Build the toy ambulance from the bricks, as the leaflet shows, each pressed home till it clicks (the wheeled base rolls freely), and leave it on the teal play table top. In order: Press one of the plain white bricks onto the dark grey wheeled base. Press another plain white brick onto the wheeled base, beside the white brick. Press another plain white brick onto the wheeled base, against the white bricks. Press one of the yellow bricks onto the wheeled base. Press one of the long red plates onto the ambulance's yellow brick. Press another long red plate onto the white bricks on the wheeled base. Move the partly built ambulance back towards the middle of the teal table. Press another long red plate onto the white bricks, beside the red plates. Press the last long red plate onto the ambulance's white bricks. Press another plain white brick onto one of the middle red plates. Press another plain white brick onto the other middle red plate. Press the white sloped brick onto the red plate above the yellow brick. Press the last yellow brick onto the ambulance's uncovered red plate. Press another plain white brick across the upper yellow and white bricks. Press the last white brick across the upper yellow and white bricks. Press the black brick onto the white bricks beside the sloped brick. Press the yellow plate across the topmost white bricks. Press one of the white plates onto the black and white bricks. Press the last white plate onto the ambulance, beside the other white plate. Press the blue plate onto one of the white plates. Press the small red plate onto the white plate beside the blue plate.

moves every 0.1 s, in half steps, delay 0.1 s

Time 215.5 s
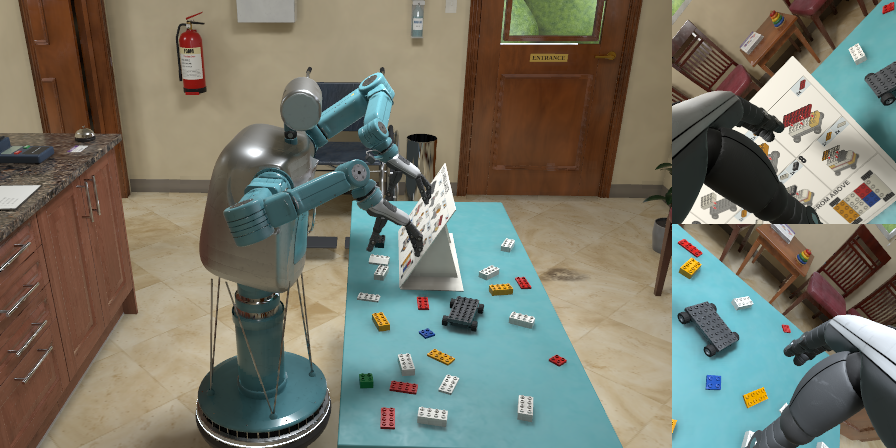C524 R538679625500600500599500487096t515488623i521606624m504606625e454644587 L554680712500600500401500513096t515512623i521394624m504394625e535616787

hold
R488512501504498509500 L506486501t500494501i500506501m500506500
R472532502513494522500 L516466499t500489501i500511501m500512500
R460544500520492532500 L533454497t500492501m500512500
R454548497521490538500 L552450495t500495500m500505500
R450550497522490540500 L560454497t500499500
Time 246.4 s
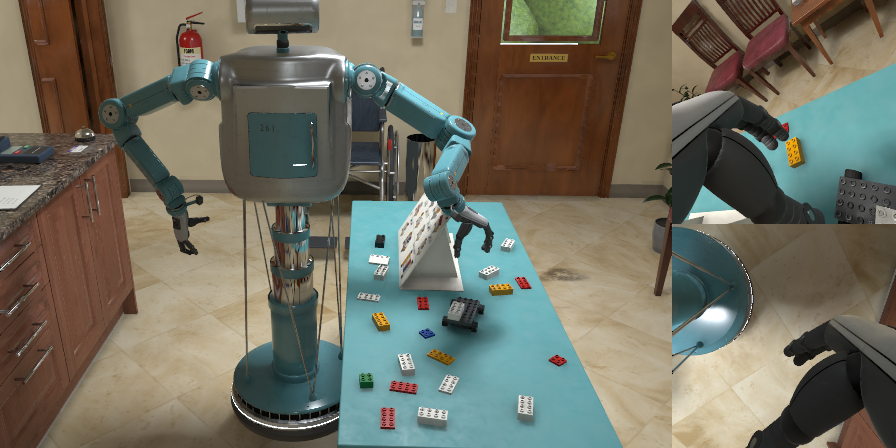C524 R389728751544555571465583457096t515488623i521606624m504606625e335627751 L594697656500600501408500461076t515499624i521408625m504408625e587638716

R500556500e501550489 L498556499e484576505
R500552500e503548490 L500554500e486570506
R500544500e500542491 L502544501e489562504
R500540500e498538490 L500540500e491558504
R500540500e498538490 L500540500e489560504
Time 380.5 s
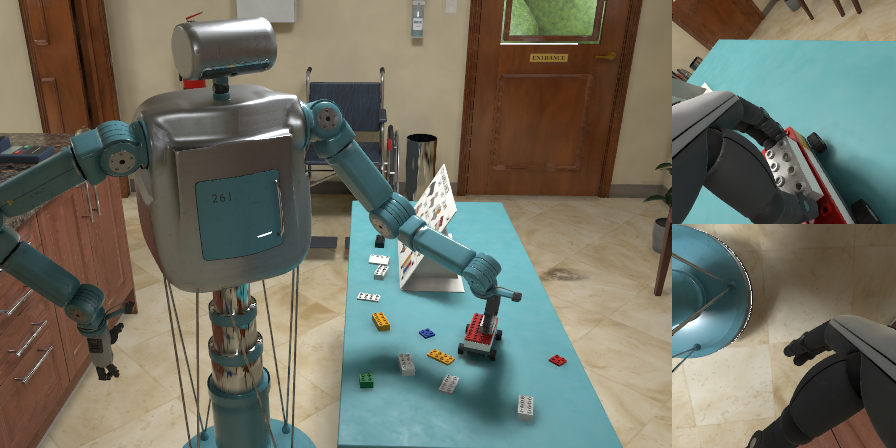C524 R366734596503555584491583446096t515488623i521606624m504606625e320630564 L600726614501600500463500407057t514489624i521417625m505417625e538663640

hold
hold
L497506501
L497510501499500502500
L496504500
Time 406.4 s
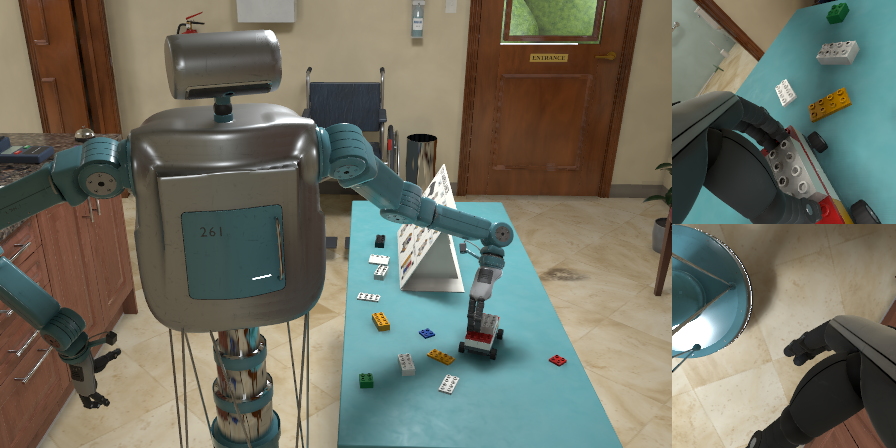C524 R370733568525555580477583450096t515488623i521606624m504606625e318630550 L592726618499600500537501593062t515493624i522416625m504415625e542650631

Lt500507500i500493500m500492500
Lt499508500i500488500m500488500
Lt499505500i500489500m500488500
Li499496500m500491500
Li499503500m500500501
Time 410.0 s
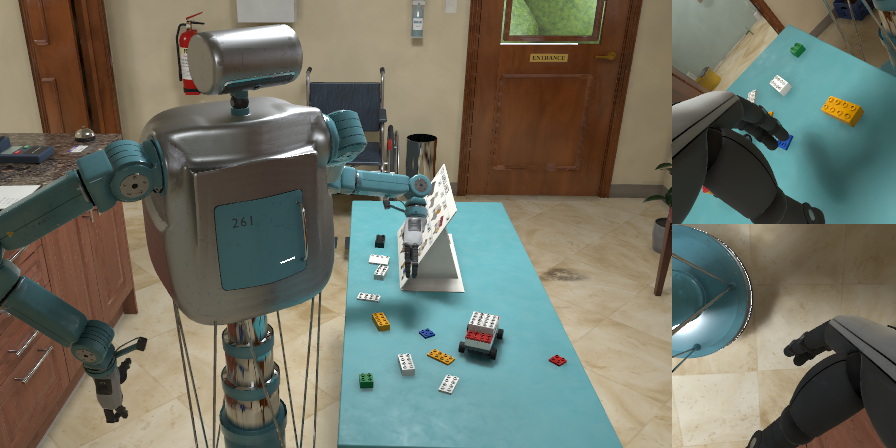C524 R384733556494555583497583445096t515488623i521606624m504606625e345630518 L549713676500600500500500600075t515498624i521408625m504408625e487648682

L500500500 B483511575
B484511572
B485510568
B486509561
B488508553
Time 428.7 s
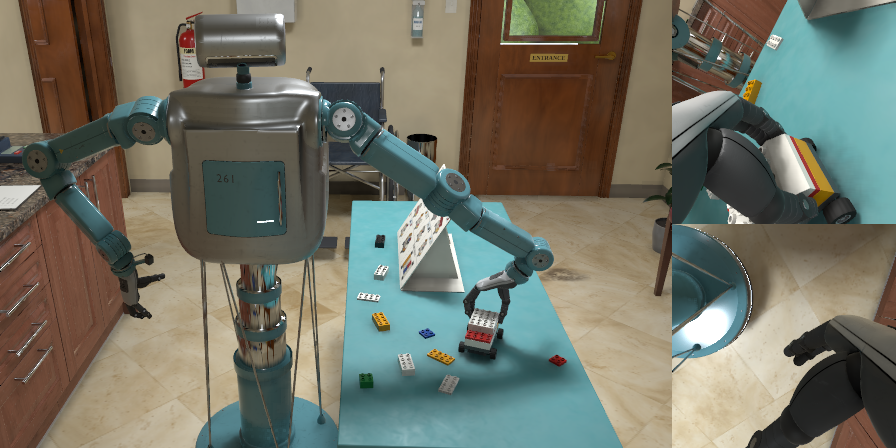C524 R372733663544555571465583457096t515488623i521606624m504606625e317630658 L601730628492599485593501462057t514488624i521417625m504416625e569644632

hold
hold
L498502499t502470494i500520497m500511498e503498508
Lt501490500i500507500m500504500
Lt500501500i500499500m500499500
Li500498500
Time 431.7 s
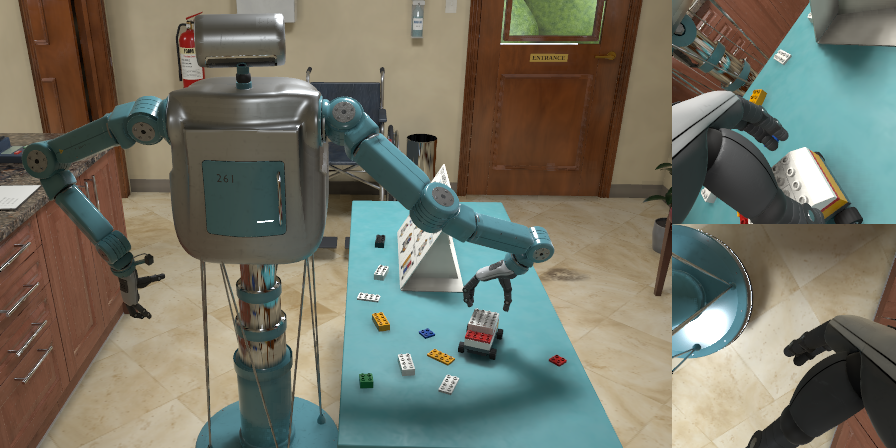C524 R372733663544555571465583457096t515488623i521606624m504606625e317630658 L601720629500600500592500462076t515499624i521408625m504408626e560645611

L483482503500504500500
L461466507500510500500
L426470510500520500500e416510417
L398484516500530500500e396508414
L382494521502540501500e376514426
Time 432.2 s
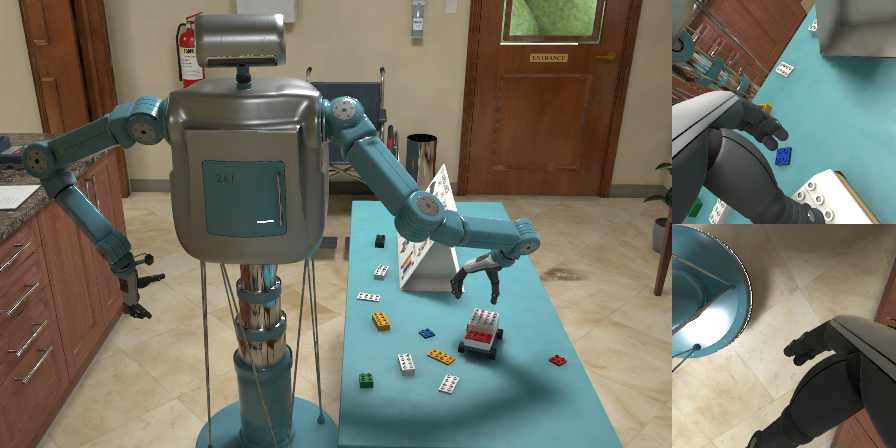C524 R372734663544555571465583457096t515488623i521606624m504606625e317630658 L590715630500600499588499452076t515499624i521408625m504408626e549647600

L378498524502544501500
L378500524502546501500
L378502524502548501500e352510474
L379502522502550501500e363480469
L379506522502548501500e381450465
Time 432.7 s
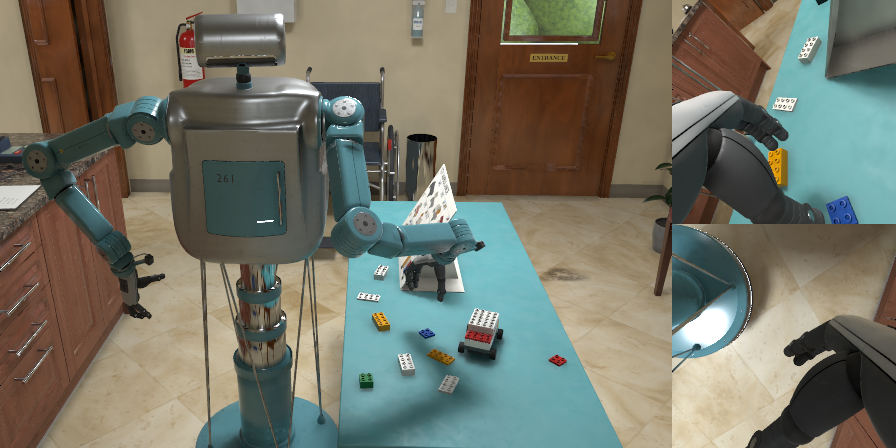C524 R372734663544555571465583457096t515488623i521606624m504606625e317630658 L559715637501600499561499421076t515499624i521408625m504408626e513650586

L386522521504544502500e399444474
L398540520504538502500e419456488
L427560515502530501500e453478499
L458570508502524501500e487498503
L481566502500514500500e513508500
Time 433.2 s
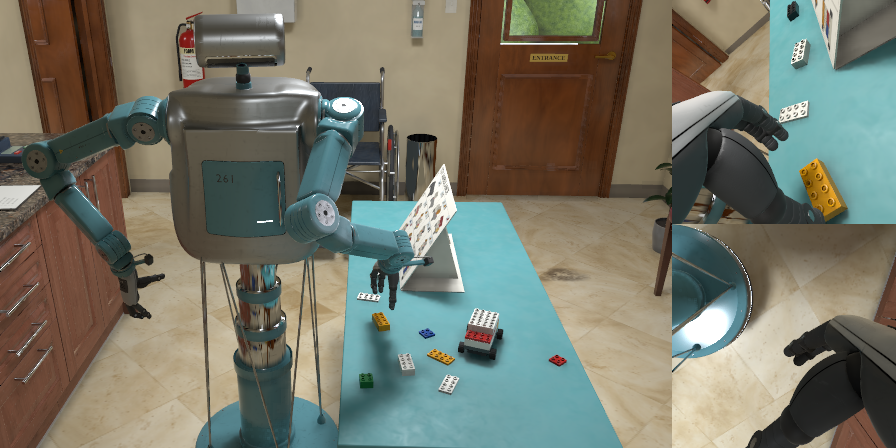C524 R372733663544555571465583457096t515488623i521606624m504606625e317630658 L534725642500600500530500405076t515499624i521408625m504408626e489640582

L493552501500506500500e526508497
L498528499
hold
hold
hold
L500508500
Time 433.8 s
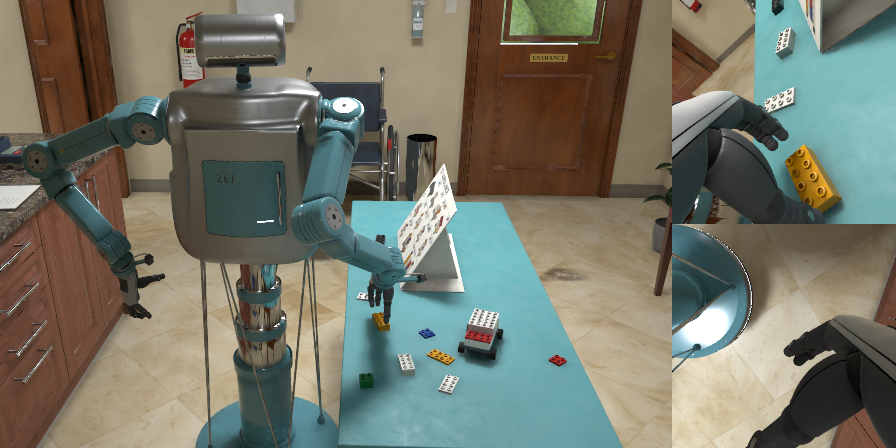C524 R372733663544555571465583457096t515488623i521606624m504606625e317630658 L532734642500600500525500403076t515499624i521408625m504408626e492641582

L499520502t500497500i500503500m500502500e513508502
L499528502t501494501
L502530501t500497500
L500524500t500495500i500505500m500505500
L500514500i500505500
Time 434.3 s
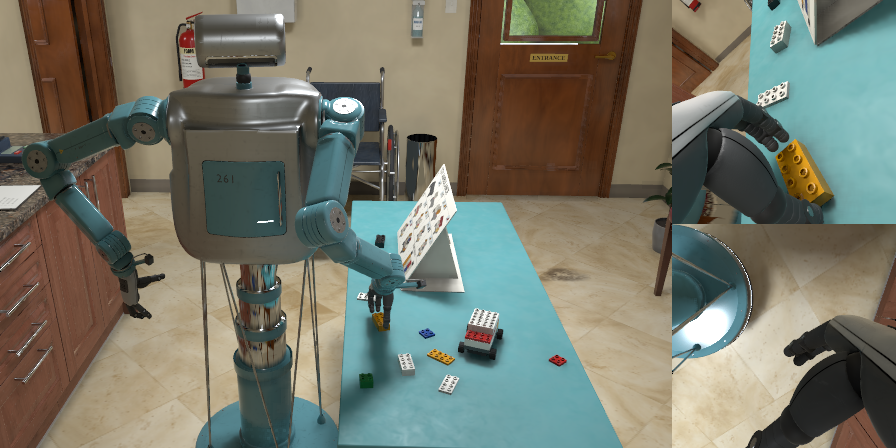C524 R372733663544555571465583457096t515488623i521606624m504606625e317630658 L532739642500600500526500403069t515494625i521411625m504410626e495645583

L500506500t500496500i500505500m500505500
Lt500496500i500505500m500505500
Lt500501500i500501500m500505500
Lt500492500i500505500m500502499
L500496500t501476497i500514499m500506498
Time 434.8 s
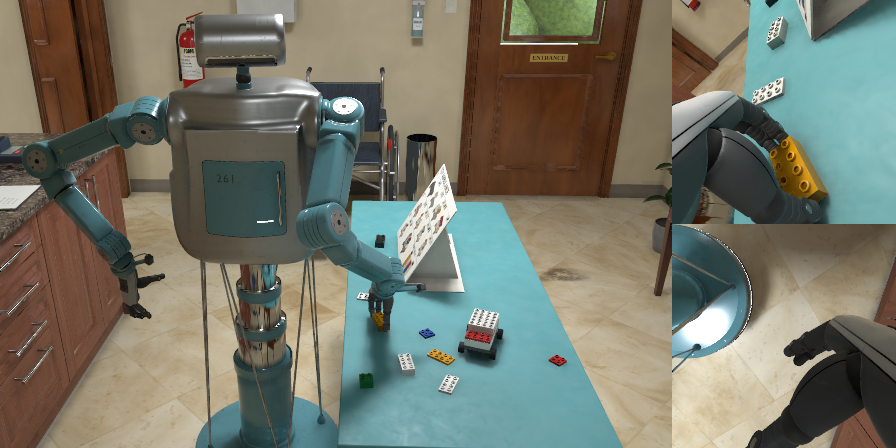C524 R372733663544555571465583457096t515488623i521606624m504606625e317630658 L532741642500600500526500403061t515492624i521416625m504416626e495645583

L502470496t503462493i500522497m500510498
L505440491t503461491i499524496m500513498e502456474
L514412480t503461490i499527495m501515497e517428457
L528400471e543406450
L559414472e575412457
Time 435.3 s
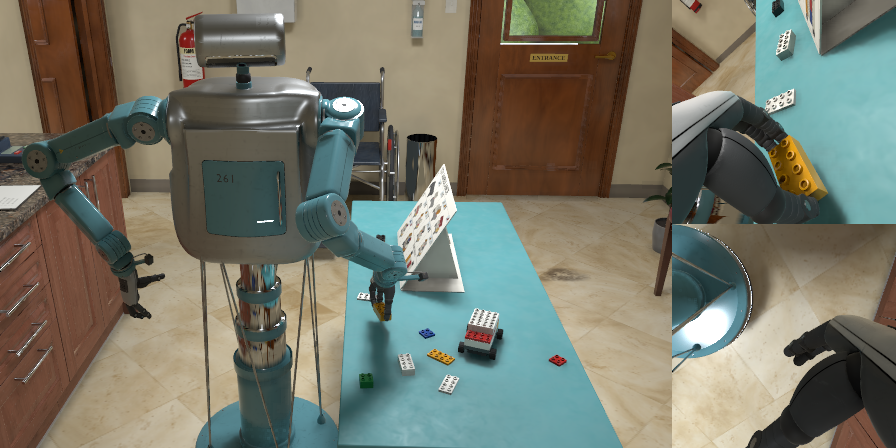C524 R372734663544555571465583457096t515488623i521606624m504606625e317630658 L534729640500600500526500403057t515489624i521417625m504416625e496636578

L590436476m500515497e583442477
L615460482e581480496
L622478485e579504508
L625490492e581518516
L624496493500502500500
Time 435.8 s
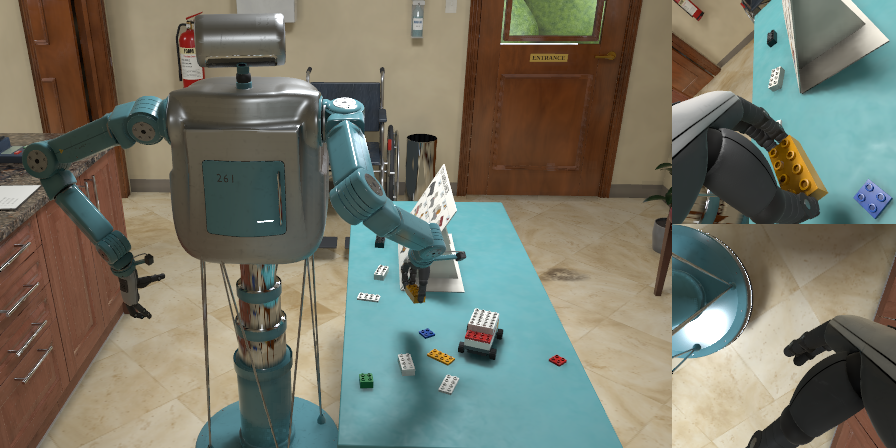C524 R372733663544555571465583457096t515488623i521606624m504606625e317630658 L557714633499600500526500403057t515489624i521417625m504416625e516624573

L617500494500516500500
L606500493499532497500
L589500493499552497500
L571500493498566499500
L558500491498572499500
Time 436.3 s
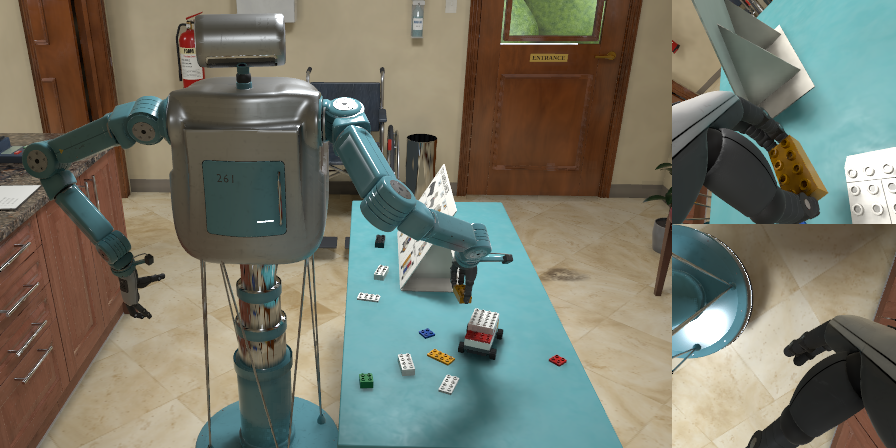C524 R372733663544555571465583457096t515488623i521606624m504606625e317630658 L587713632499600500504500400057t515489624i521417625m504416625e530630578

L552500490499572497500
L546502489499568497500
L540500487498564499500e528468498
L535500484500562500500e527472500
L530500481501560498500e495514502
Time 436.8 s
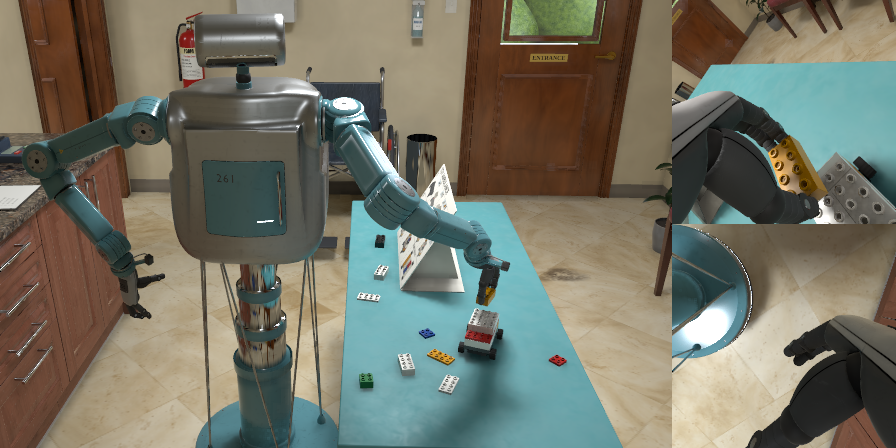C524 R372733663544555571465583457096t515488623i521606624m504606625e317630658 L601713628499600499440499420057t515489624i521417625m504416625e534626578

L522500473501564498500
L510498462501570498500
L494500454500572500500
L478500455498572499500
L468502457498574499500
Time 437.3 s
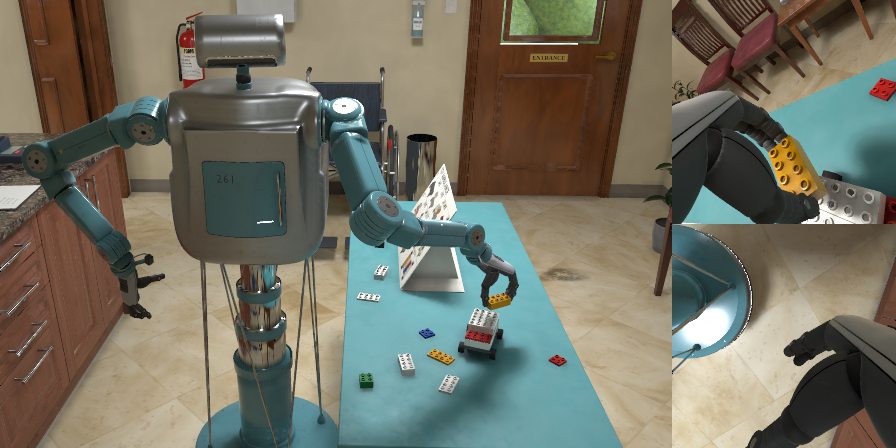C524 R372733663544555571465583457096t515488623i521606624m504606625e317630658 L605713621500600501407500463057t515489624i521417625m504416625e522642581

L462504456500574500500e441560542
L459506457499568502500e463530524
L461508458497560501500e481508506
L464516464497548501500e492498498
L475526474499530502500e498494495
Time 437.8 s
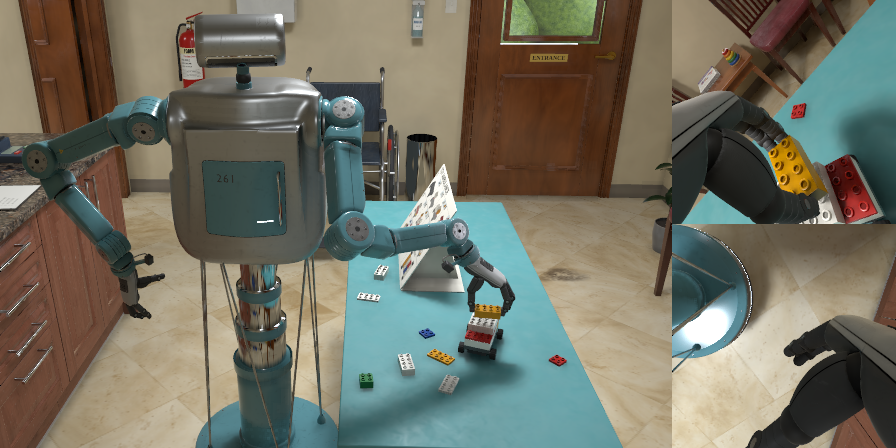C524 R372734663544555571465583457096t515488623i521606624m504606625e317630658 L596714609500600501403500524057t515489624i521417625m504416625e509654589

L487528487500516500500e505494494
L496518496500506500500e504496496
hold
hold
L496504498
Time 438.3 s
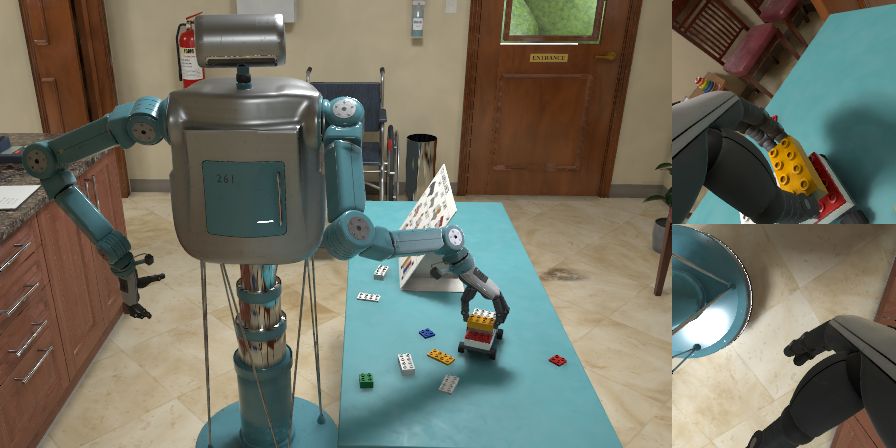C524 R372733663544555571465583457096t515488623i521606624m504606625e317630658 L592719606500600500408500539057t515489624i521417625m504416625e509653588

L495510497500502500500e502494496
L495516497e507494495
L498520499500502500500e510496498
L501520503e508502502
L502516505
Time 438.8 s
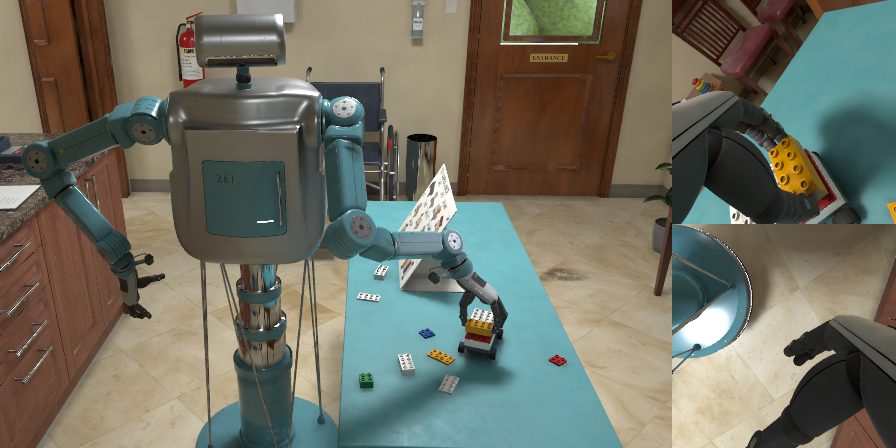C524 R372733663544555571465583457096t515488623i521606624m504606625e317630658 L591723605500600500408500540057t515489624i521417625m504416625e510652587

hold
hold
L500500500
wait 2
L500502500
L502504501
L502506501
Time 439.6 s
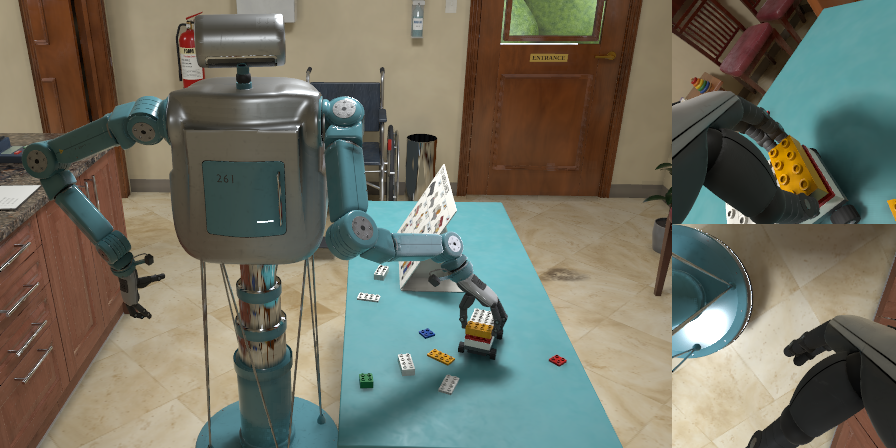C524 R372733663544555571465583457096t515488623i521606624m504606625e317630658 L591724606500600500408500540057t515489624i521417625m504416625e511653588

L500506500t501462490
L500508500
L500512500
L499518502
L499526502
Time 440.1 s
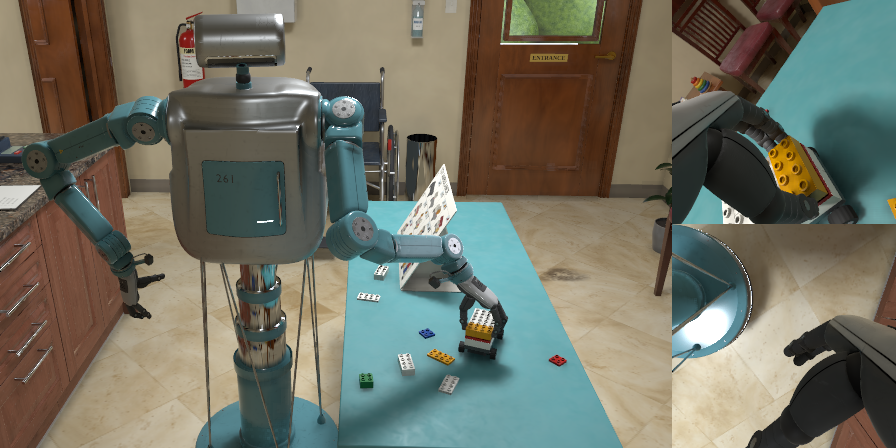C524 R372734663544555571465583457096t515488623i521606624m504606625e317630658 L592726606501600500408500540057t515489624i521417625m504417625e511654589

L497536501
L497540501
L496538500501500503500t504460491
L496534500
hold
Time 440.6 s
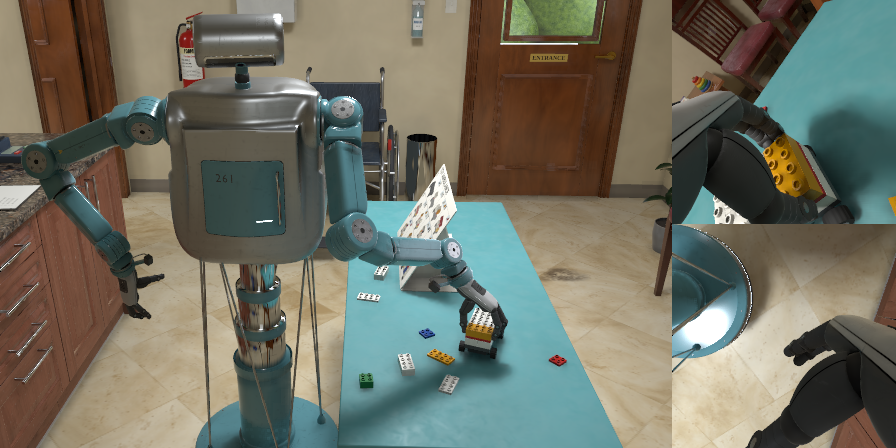C524 R372734663544555571465583457096t515488623i521606624m504606625e317630658 L592729607501600500408501539057t513490624i520419625m504418624e511656591

hold
L495508497t504466493i500521496m500511498
L496504496t501485499i500509500m500505500
L497502496t499500500i500501500m500501500
L498500499t500501500i499500500m500499500
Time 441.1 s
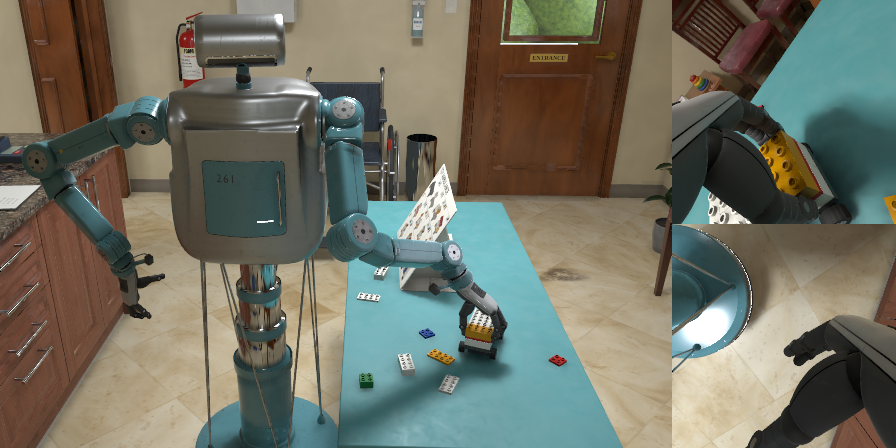C524 R372734663544555571465583457096t515488623i521606624m504606625e317630658 L592730606501600500408500539058t514490624i521418625m504417625e511655591

L497502501t500501500i500499500m500499500
Lt500501500i500499500m500498500
Lt500504500i500497500m500496500
Lt501508500i500491500m500490500
Lt501506500i501489500
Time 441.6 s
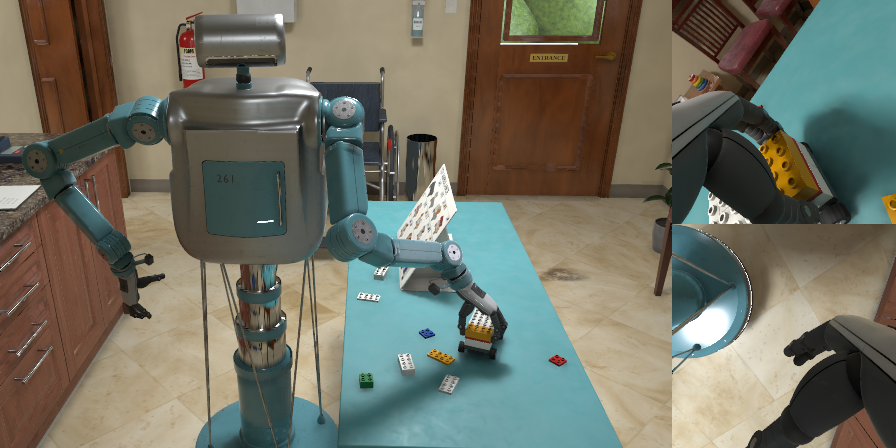C524 R372733663544555571465583457096t515488623i521606624m504606625e317630658 L592730606500600500408500539065t513494624i520414625m504414625e511655591

Lt501503500i501495500m500496500
L500496500t501500500i500501500m500501500
L500468500e503484486
L500438500e502470474
L500422500e501466471
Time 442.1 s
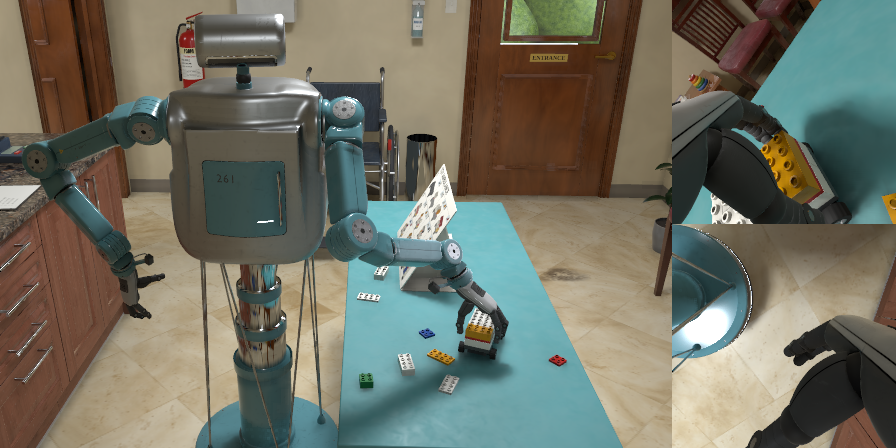C524 R372733663544555571465583457096t515488623i521606624m504606625e317630658 L591726606500600500408500539077t515499624i521408625m504407625e511652588

L500422500e502468474
L500448500e502478483
hold
hold
hold
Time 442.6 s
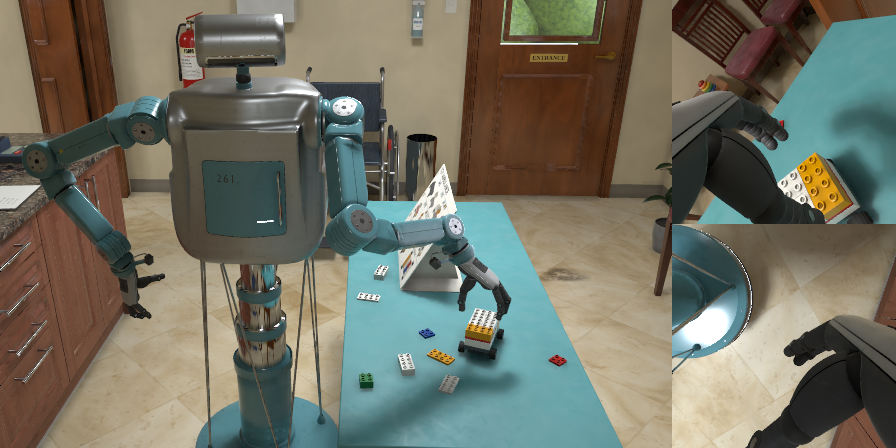C524 R372733663544555571465583457096t515488623i521606624m504606625e317630658 L591712606500600500408500539076t515499624i521408625m504407625e511648584

B501499503
B504496512
B509493526
B515489541
B519486553
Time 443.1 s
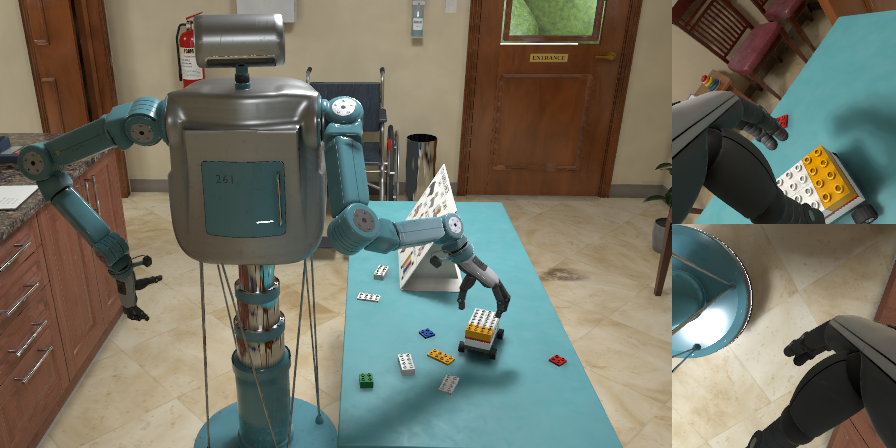C524 R370733658541555573467583456096t515488623i521606624m504606625e315630651 L592713610500600500407500536076t515499624i521408625m504407625e512648585

B523483562
B525481568
B526481571
L501500498 B526481570
B524482567
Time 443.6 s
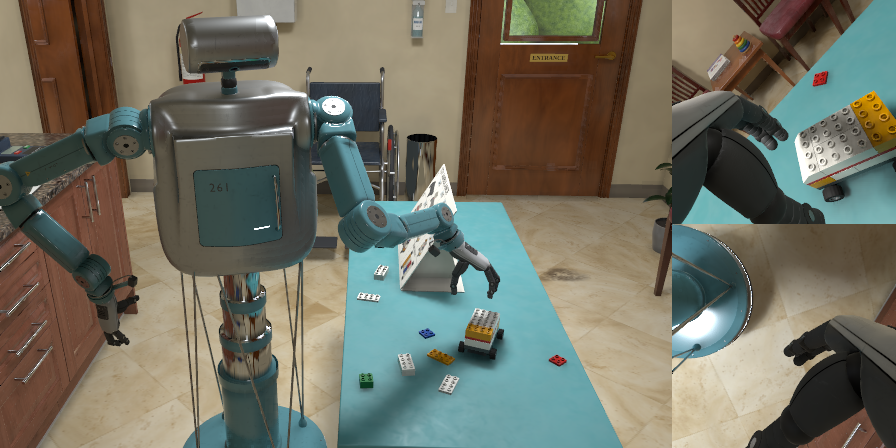C524 R364734627523555580478583449096t515488623i521606624m504606625e312630607 L590713633500600500401500513076t515499624i521408625m504407625e519648590

B522484561
B519487552
B514489540
B509493527
B504497512
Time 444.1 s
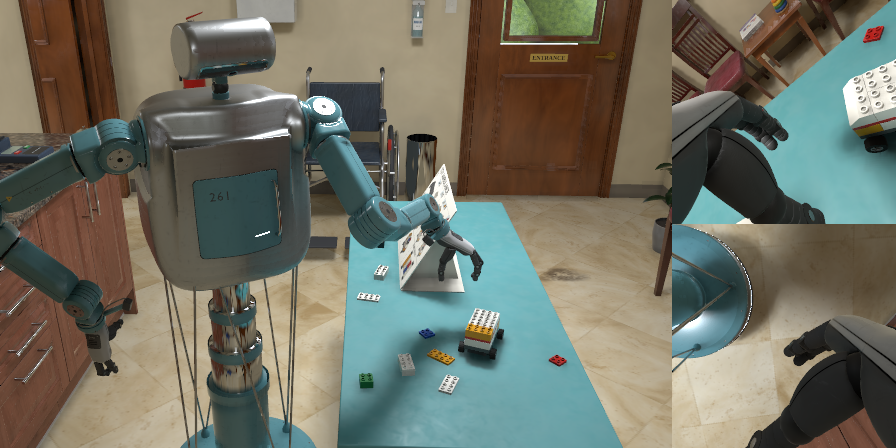C524 R364733598505555584490583446096t515488623i521606624m504606625e318630568 L585713652500600500400500491076t515499624i521408625m504407625e524648595

hold
hold
hold
hold
L487496498500482500500
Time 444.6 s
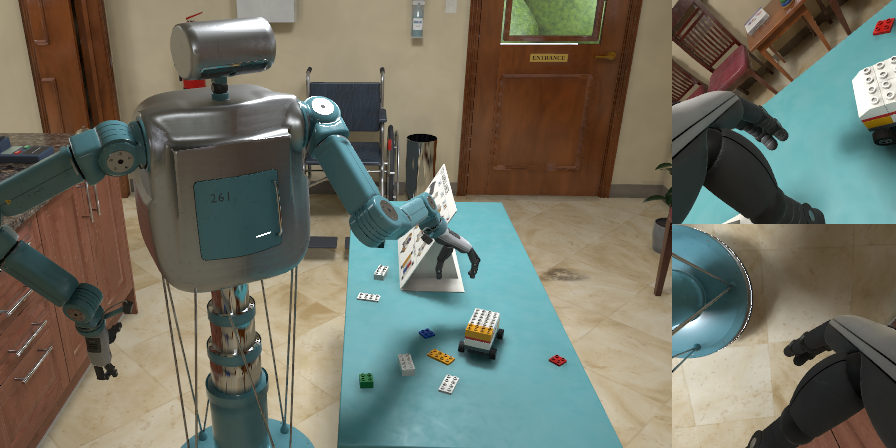C524 R365733596503555583491583445096t515488623i521606624m504606625e319630564 L584713655500600500401500489076t515499624i521408625m504407625e524648596

L476490499500462500500e505450464
L467486499500446500500e519418454
L466484501500436500500e522406457
L468484502500430500500e523402467
L470486503502426501500
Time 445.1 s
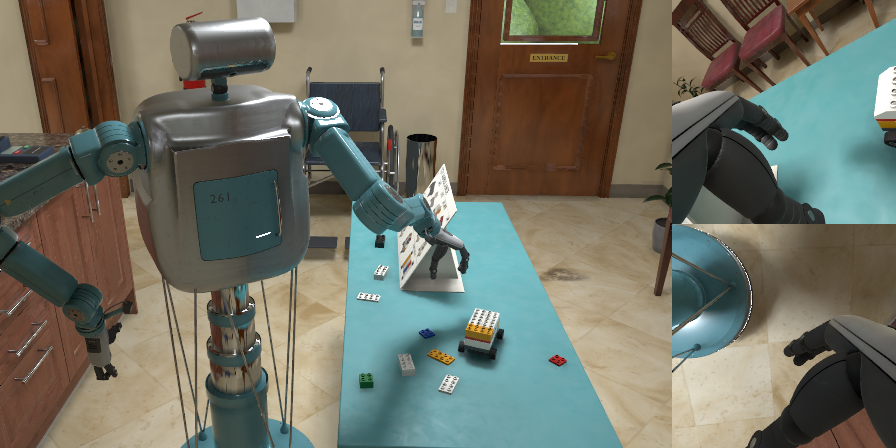C524 R365733596503555584491583446096t515488623i521606624m504606625e319630564 L577710654500600500414500449076t515499624i521408625m504407625e528628586

L471486503501426503500
L474486503501428503500
L474486503500428500500
L477488502500428500500
L479488501501434503500
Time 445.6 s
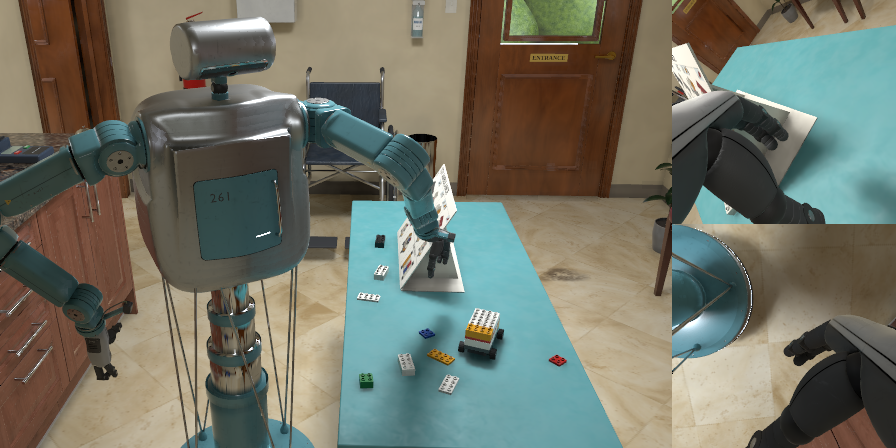C524 R365733596503555584491583446096t515488623i521606624m504606625e319630564 L570706655501600500458500409076t515499624i521408625m504407625e538607588

L482490500501442503500e545446549
L481492502500442500500e528466534
L478490500500436500500e524474532
L478490500499430502500e526476538
L477490502499428502500e530480547
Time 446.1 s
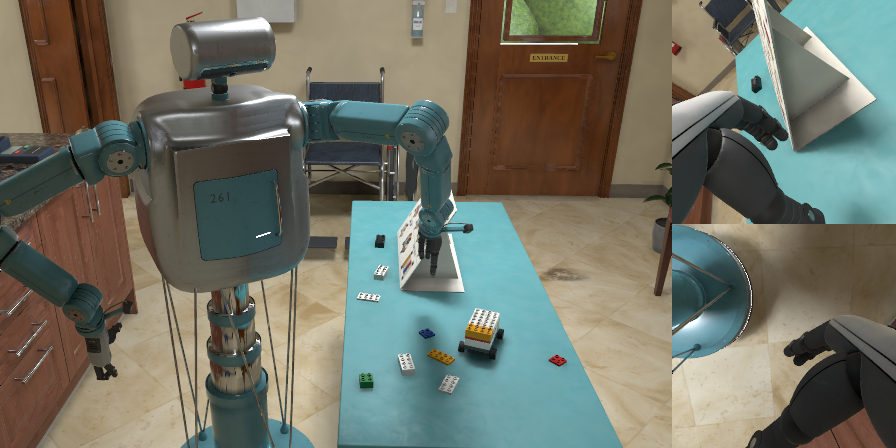C524 R365734596503555584491583446096t515488623i521606624m504606625e319630564 L564703655500600500522500402076t515499624i521408625m504407625e551592601

L479490503500428500500e529482548
L479490503500430500500e528486550
L479488503500430500500e525486548
L479488503500428500500
L478492504499428502500
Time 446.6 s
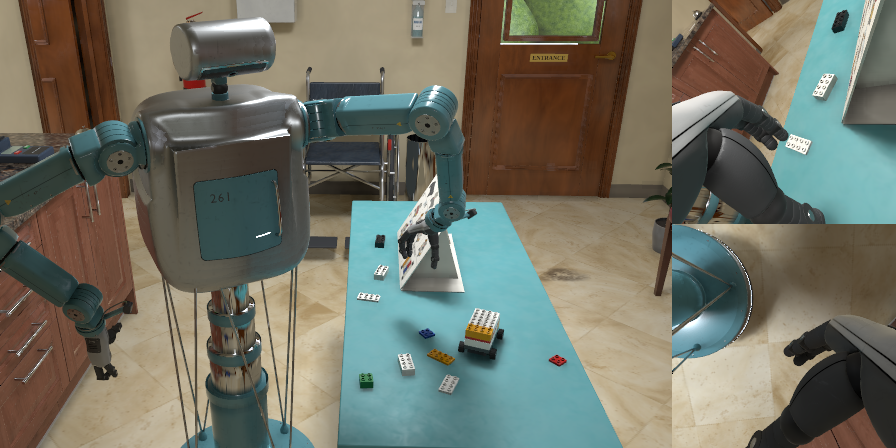C524 R365734596503555584491583446096t515488623i521606624m504606625e319630564 L559701656500600500573500431076t515499624i521408625m504407625e556589611

L478496512499428502500
L482502518500428500500
L485506521500428500500
L487508521500428500500
L488508523500430500500e516504589
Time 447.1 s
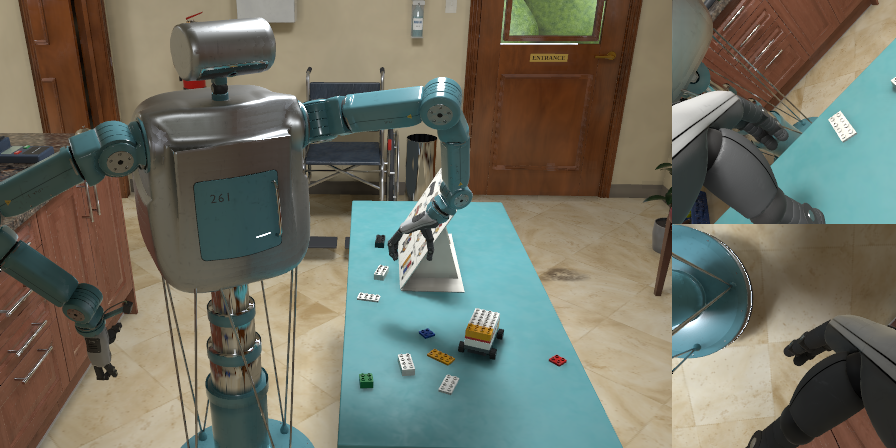C524 R365733596503555584491583446096t515488623i521606624m504606625e319630564 L553700659500600500600500492076t515499624i521408625m504407625e563588629

L490510524498430499500
L489512526498428499500
L489514526500428500500
L491514527500428500500
L491514531500428500500
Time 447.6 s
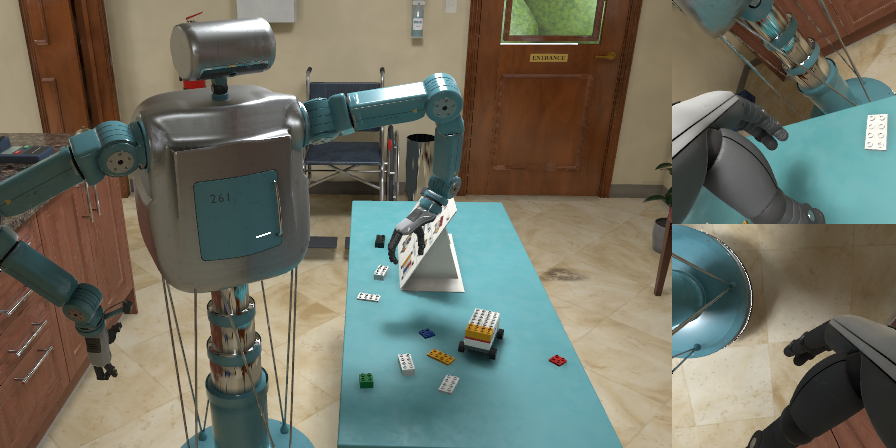C524 R365733596503555583491583446096t515488623i521606624m504606625e319630564 L551703665500600500583500555076t515499624i521408625m504407625e566590651

L490516533500430500500
L487522543500436500500
L482532563500452500500
L475544581501470498500
L471552597501486498500
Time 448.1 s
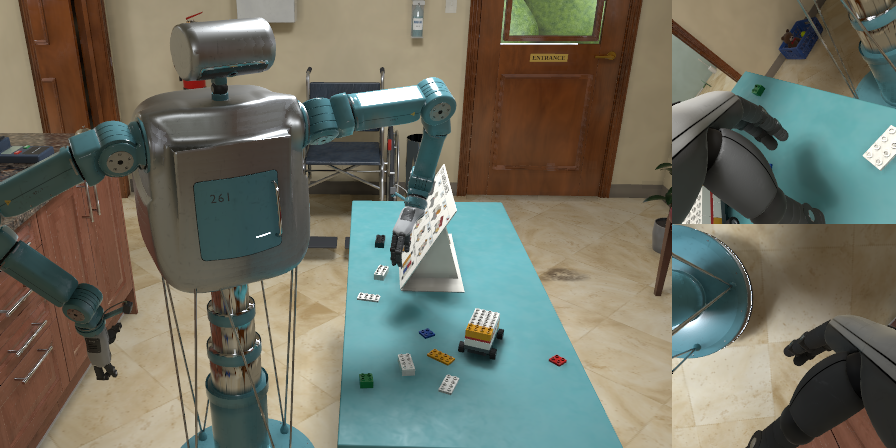C524 R365733596503555584491583446096t515488623i521606624m504606625e319630564 L548709676499600500538500592076t515499624i521408625m504407625e564597668

L468556603
L469558605
L471558597
L475556586
L480552566
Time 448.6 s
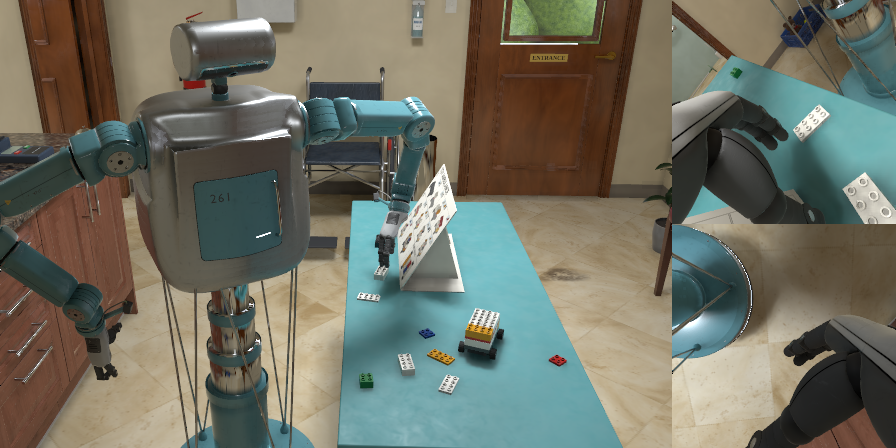C524 R365733596503555583491583445096t515488623i521606624m504606625e319630564 L540723703500600500533500595076t515499624i521408625m504407625e552615690

L486546545
L494536526
L499518511
hold
L500500500
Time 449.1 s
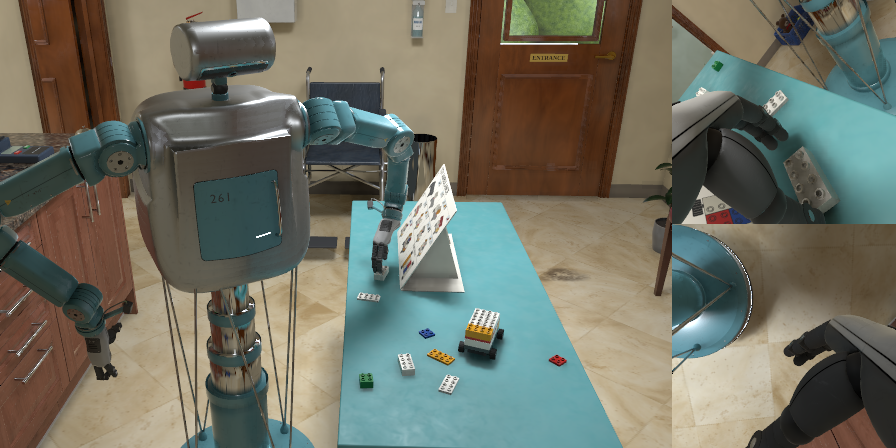C524 R365733596503555583491583445096t515488623i521606624m504606625e319630564 L537734714500600500533500594076t515499624i521408625m504407625e541627698

hold
L500504500
L500510500
L498518499t500498500i500501500
L500524500t500492500i500505500m500503500
